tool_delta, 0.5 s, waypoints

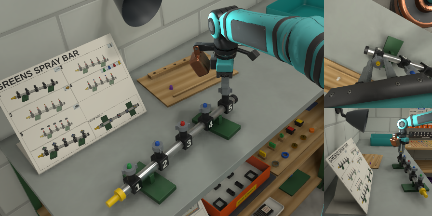R 135 659 930, 0 100 0, -20 0 -98, 31. Base. Camera 782, -6 61 79, 99 10 0

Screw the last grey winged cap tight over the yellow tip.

R500500503500500533495 B500500500
